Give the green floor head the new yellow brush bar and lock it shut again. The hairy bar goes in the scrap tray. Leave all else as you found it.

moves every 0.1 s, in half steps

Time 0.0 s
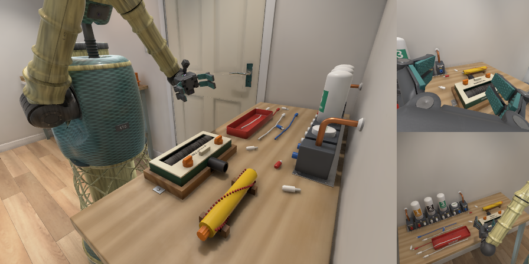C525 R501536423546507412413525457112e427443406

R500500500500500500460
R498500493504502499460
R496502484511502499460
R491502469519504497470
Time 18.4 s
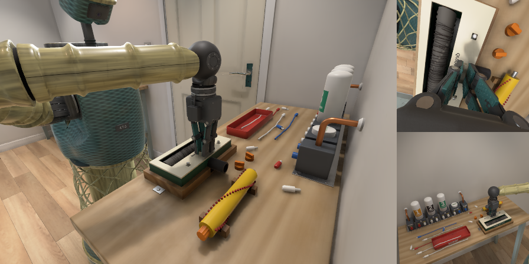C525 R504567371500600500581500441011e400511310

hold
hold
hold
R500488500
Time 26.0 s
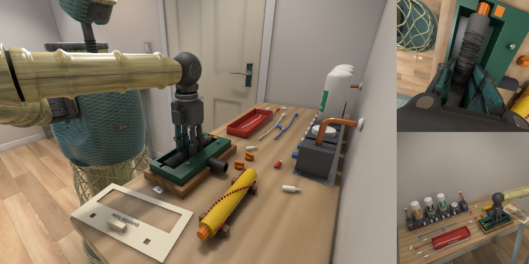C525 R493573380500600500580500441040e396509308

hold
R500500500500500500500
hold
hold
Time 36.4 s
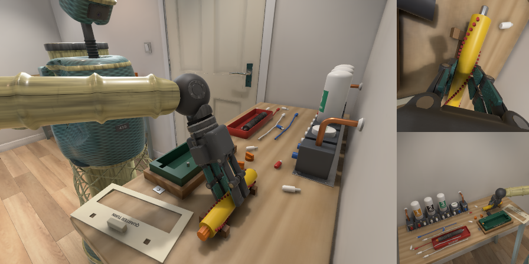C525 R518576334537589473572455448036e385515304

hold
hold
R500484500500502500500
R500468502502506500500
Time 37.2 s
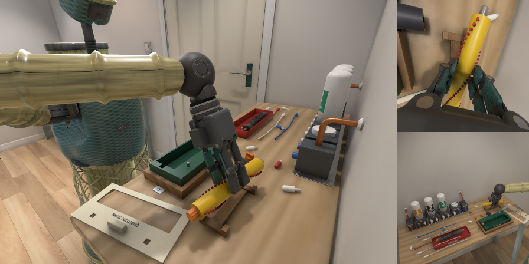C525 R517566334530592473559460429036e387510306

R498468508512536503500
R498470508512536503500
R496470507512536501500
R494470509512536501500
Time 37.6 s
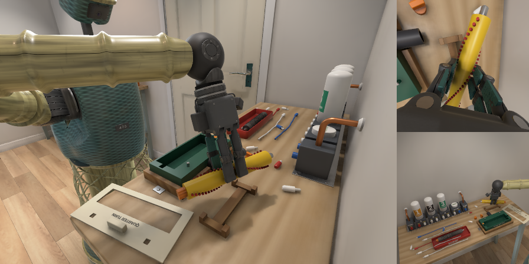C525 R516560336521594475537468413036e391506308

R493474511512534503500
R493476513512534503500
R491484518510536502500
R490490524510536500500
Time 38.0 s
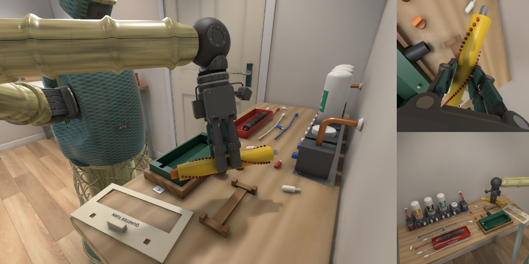C525 R515556339513597478513476404036e393503310

R487496528512536501500e507500504
R485498527512536501500
R485500527512536503500
R484500529510536502500
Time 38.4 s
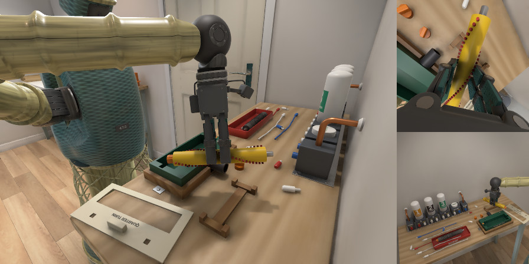C525 R511556345507598484487485402036e395502311

R486500530508536500500
R485498527508536500500
R485498527510536500500
R487498528508536500500
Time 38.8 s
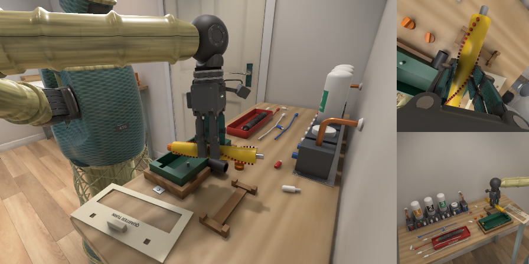C525 R508556351503599489461491409036e395500312

R487500526506536500500e500498500
R487498526506538500500
R487500526506538500500
R487498528506536500500
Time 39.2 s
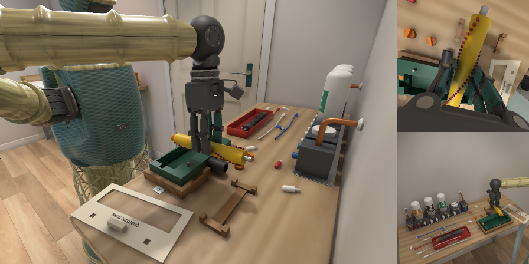C525 R505556356501600492436495423036e394499312

R487498528506536500500
R488498524506538500500
R486500523504538499500
R486500523504536499500e494494500
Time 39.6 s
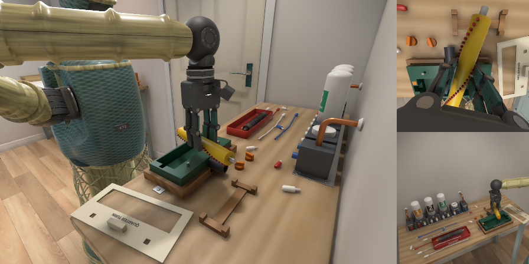C525 R502556362500600496417498444036e393496313

R487498526504536499500e496494501
R488498524504538499500e497490503
R488500524502538500500e495486505
R488498524502538500500
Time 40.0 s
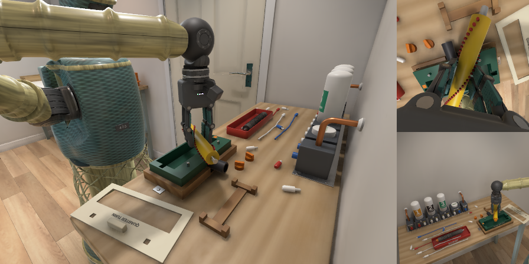C525 R500556367500600498405499469036e392494313

R490498524502536499500
R490498524502536499500
R488500522502538500500
R488498522502538500500
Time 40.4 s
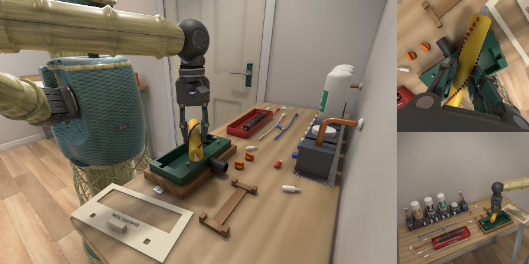C525 R497556372500600500400500497036e391490315

R488498522500538500500e496486507
R488500522500538500500
R491502520500536500500
R491502520500536500500
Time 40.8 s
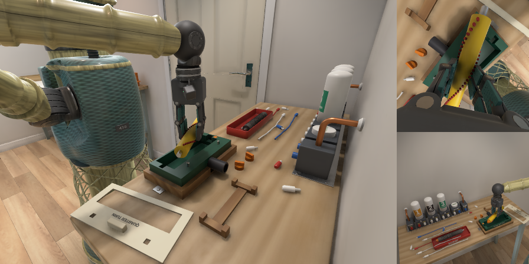C525 R495556376500600500403500525036e390486317

R491506518500536500500
R492510515500538500500
R493514513500536500500
R495516511500534500500e501494502
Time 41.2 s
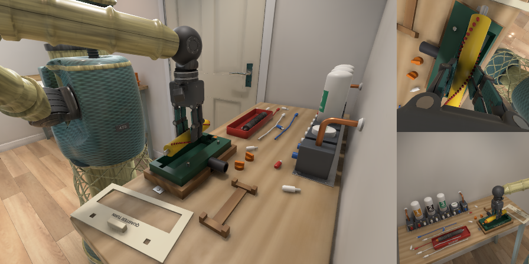C525 R493559379500600500413500550036e390482319

R496512507500526500500e502498500
R497508503502516500500e500498502
Re498498501
R500500502500502500500
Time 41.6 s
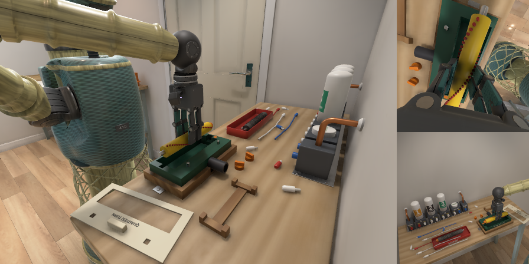C525 R493561380500600500419500559036e390482320

hold
hold
hold
R502512500
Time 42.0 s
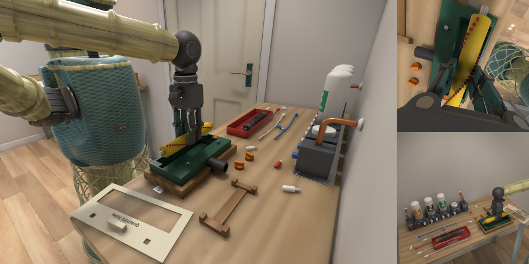C525 R493561380500600500419500559036e390482320

R502526499
R500532498
R500532500
R500530500
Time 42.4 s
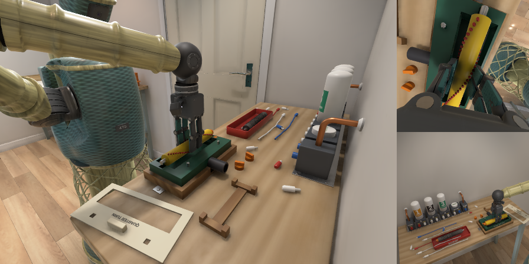C525 R493568380500600500419500559036e392484319

R500526500
R500522500e504514493
R500518500
R500510500
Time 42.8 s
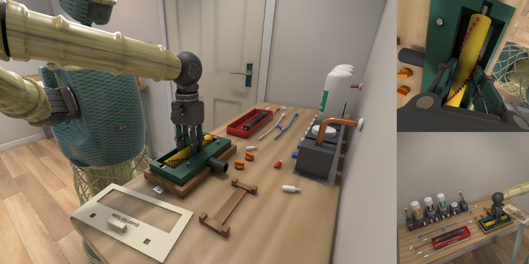C525 R493573379500600500419500559036e393486318

hold
hold
hold
R500500502500500500510
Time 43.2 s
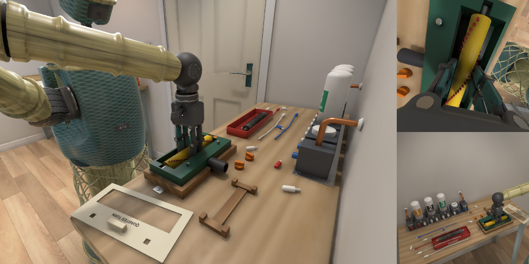C525 R493573379500600500419500559036e393486318

R500500502500500500503
hold
hold
hold
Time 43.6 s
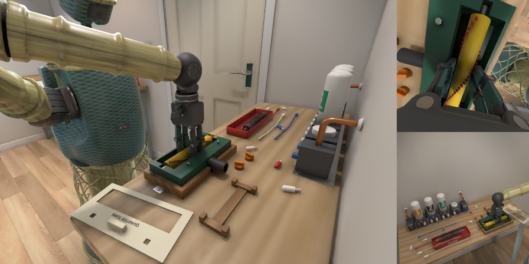C525 R493573380500600500419500559039e393486318

hold
hold
R502482500
R500462500498498500500
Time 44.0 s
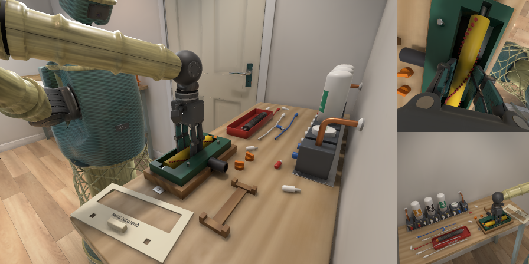C525 R493570379500600500419500559039e393486318

R497450495495490497500
R494448490491480494500
R490452483489470493500
R487460476487466493500e465494491
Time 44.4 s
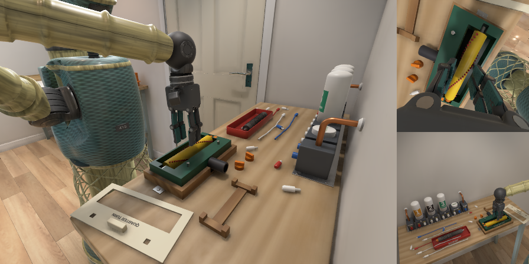C525 R492561377504600495412506547039e388481319

R482472467485466492500e456504485
R478486457485466492500e449508481
R475492452487464493500
R473494450489464493500
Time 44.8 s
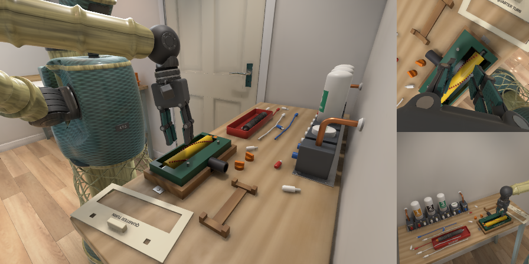C525 R487557367514598487403516518039e377483315

R471496450489464495500
R471498451491464496500
R473498452492464498500
R473498450492464498500
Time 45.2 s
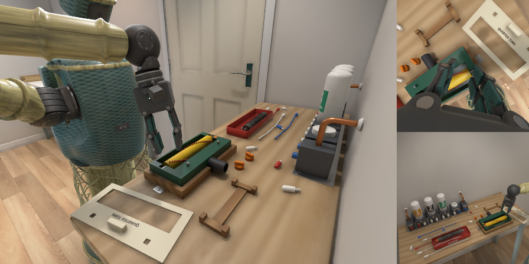C525 R481556358520597485402519494039e364488310

R473498452494462500500
R471498451495462503500e445538480
R473500452495462503500
R473500452497462505500
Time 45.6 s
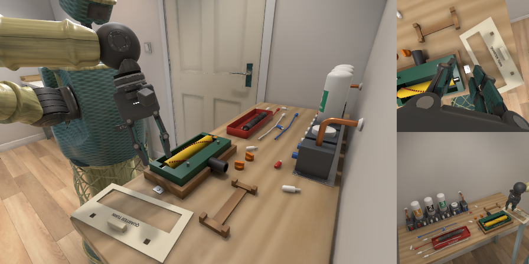C525 R475556346523597488409517462039e351495306

R474500456498464508500
R474502456498464508500
R474502456498462510500
R474502456500464510500
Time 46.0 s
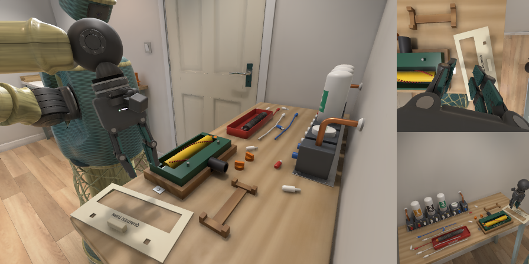C525 R469556336519598493422511438039e343501304

R476502457501464513500
R475504459500464515500
R475504459500466515500e493520494
R475504461500466516500
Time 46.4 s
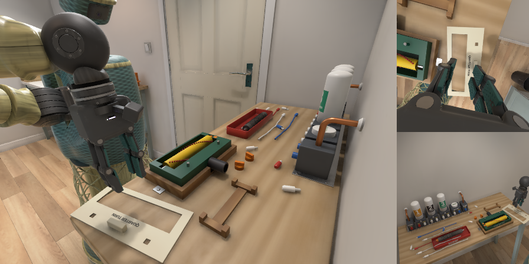C525 R464557328512599497437506422039e339505303

R477504461502466517500
R480504464502468515500
R484504475501478511500
R489502485498486508500
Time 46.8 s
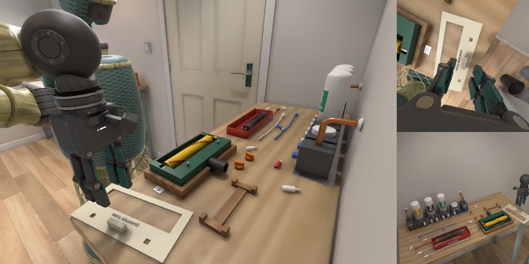C525 R459558320502600501456502410039e339507302

R496500493
R500498498500498502500
hold
hold
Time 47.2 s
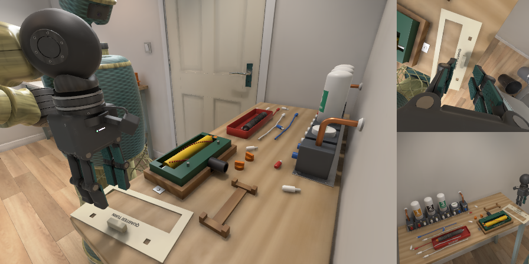C525 R459558319500600500459500409039e339507302

hold
hold
hold
hold
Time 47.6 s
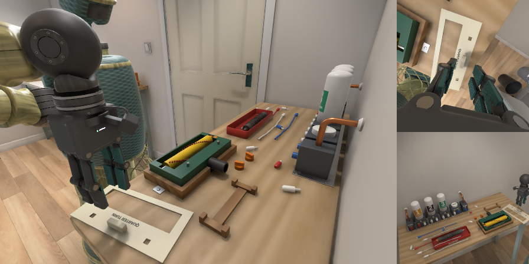C525 R459558319500600500459500409039e339507302

R501500502
hold
hold
hold
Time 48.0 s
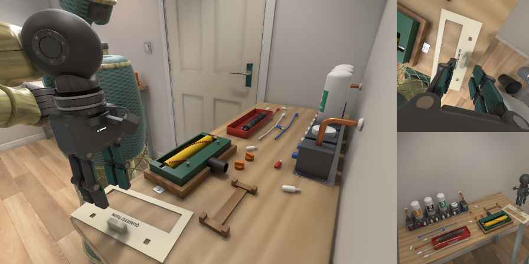C525 R459558319500600500459500409039e340507302

R500512500500500500491
R500530500
R500554500
R502570500
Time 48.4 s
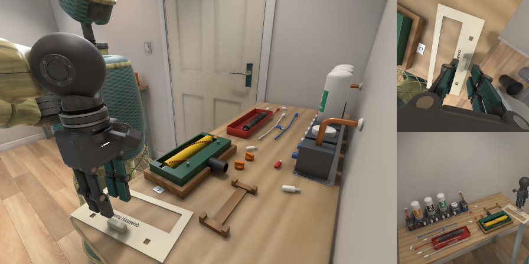C525 R459567319500600500458500409030e339509302

R501572502e502532490
R500560502500498500500e502532490
R500542500e500520494
R500526500
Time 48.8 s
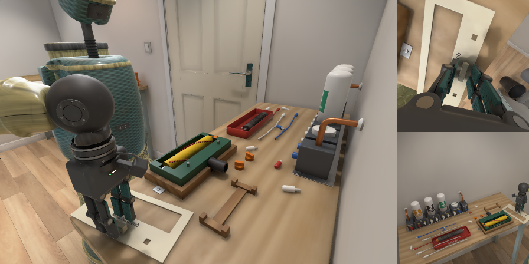C525 R459578319500600500459500409030e340515300

R501512502
R500504502
hold
R500500500500500500470
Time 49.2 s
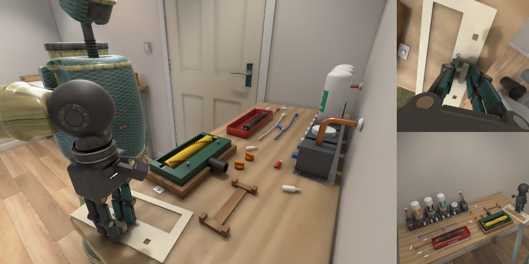C525 R459580319500600500459500409030e340515300

hold
hold
hold
hold
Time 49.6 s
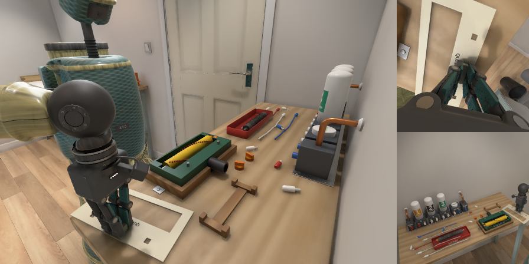C525 R459580319500600500459500409011e340515300

hold
hold
hold
R501480502500498500500
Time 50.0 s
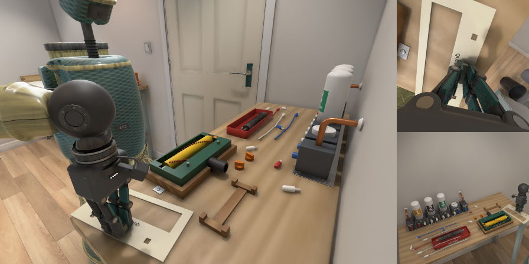C525 R459579319500600500459500409011e340515300

R501460502500492500500
R504436507500480500500
R508424510500468500500
R513424516500462500500
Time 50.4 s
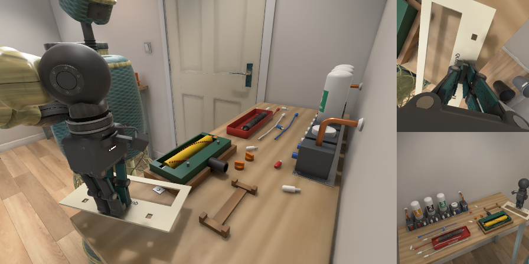C525 R460568320500600500473500404011e341511301

R521438524500462500500
R534458537500462500500e541484502
R543476550500462500500e553488501
R551490558500462500500e564488501
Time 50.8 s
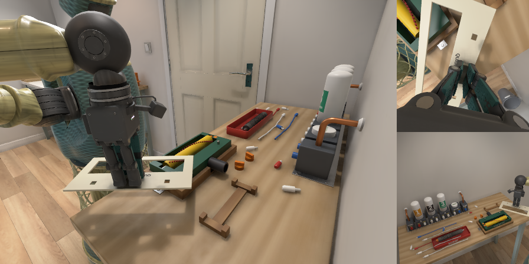C525 R466558328500600500501500400011e349506302

R556496564500462500500e569488503
R558500566500462500500e573490506
R556500566500462500500e572492508
R556500564500462500500e572494508
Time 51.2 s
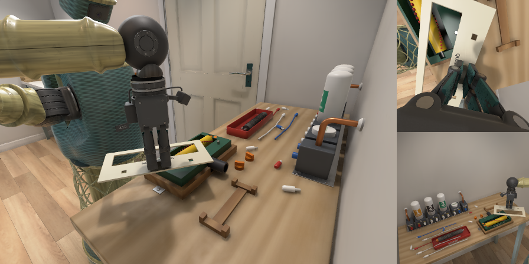C525 R480557343500600500533500406011e364504303

R556498564500462498500
R558500566500462498500
R556498566500462500500
R556498566500462500500
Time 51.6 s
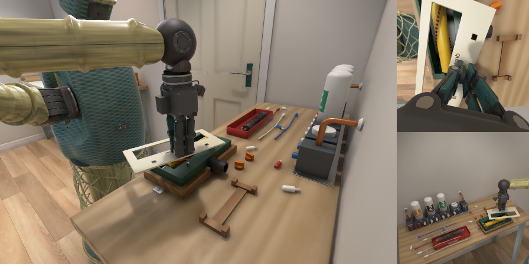C525 R492557357500600500558500419011e380502307

R556500564500462500500e574504518
R553504561500464500500
R548508553500466500500
R533514539500474498500
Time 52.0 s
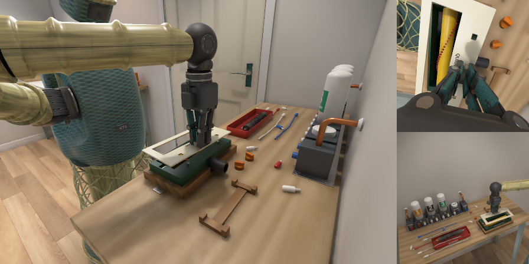C525 R503559370500600499578500437011e396502311

R519514523502484499500
R506508508
R502502500500498500500
hold
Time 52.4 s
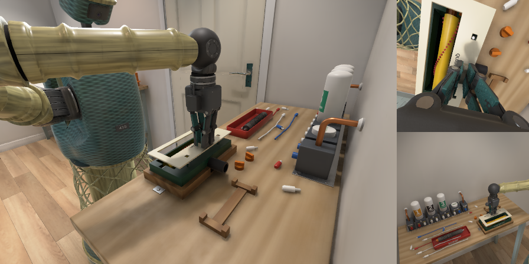C525 R504561372500600500581500441011e399504312

R500500502
hold
hold
hold
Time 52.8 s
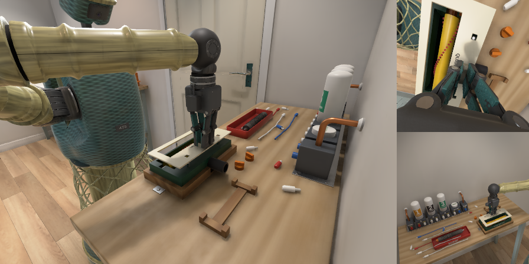C525 R504561372500600500581500441011e399504312

R500508500
R502520499
R502524499
R500520500
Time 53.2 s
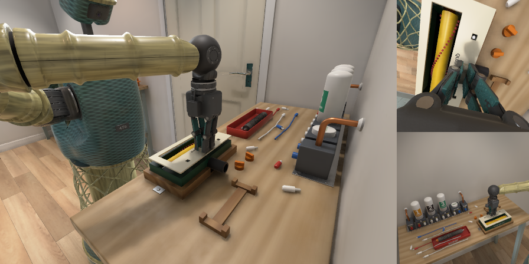C525 R505564371500600500581500441011e400505312

R500518502
R500516502
hold
hold
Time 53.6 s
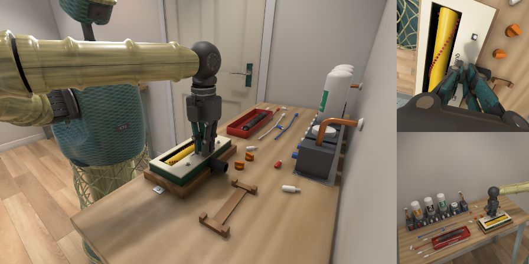C525 R504567372500600500581500441011e400506311

hold
hold
R500500500500500500522
hold
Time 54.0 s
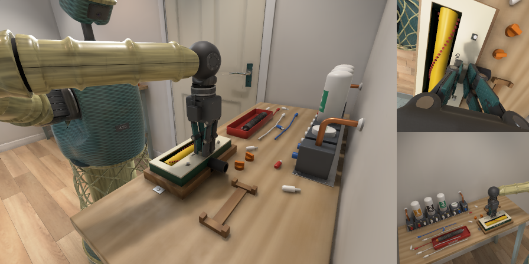C525 R504567372500600500581500441015e400506311

hold
hold
hold
hold
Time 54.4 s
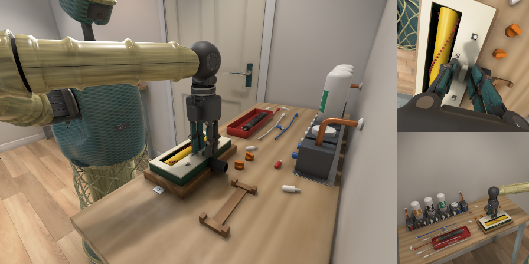C525 R504567372500600500581500441034e400506311

R500496500500492500500
R500490500500484500500
R500482500500474500500
R502478500500466500500
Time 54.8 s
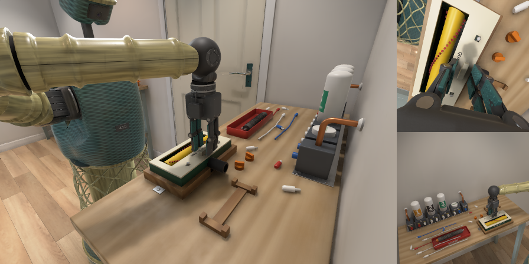C525 R504565372500600500587500450034e400506311

R508478502500462500500e508506500
R512480501500462500500e514510501
R515484500500462500500
R516488500500462500522
